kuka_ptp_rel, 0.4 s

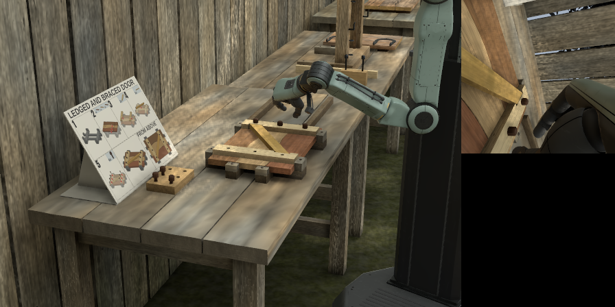R joints 50 -5 124 -50 -85 -3, 185 -423 143, -65 -28 -71, 30 -95 9, 13, tips 37 33 148, 21 80 150, 8 52 89, -13 48 79. Torso joints 669. Base. Camera 2073 911 870, -71 -60 -36, -64 77 -1

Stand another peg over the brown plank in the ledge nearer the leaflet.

PTP_REL {A1 -6.69, A2 3.37, A3 -4.19, A4 4.23, A5 5.22, A6 -4.67}
GRIP(13.8)
SET_thumb({thumb_x -8.5, thumb_y 0.4, thumb_z 0.0})
